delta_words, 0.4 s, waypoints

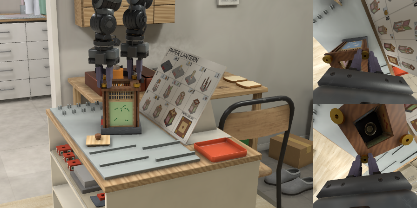R -172 405 1475, 0 100 0, 98 0 -21, 22. L -74 405 1597, 0 100 0, 98 0 -21, 22. Base. Camera 1362, 0 31 95, 100 -2 0

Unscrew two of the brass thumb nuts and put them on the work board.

R away 1 ccw 55 close 22 L away 1 ccw 54 close 22 B500500500
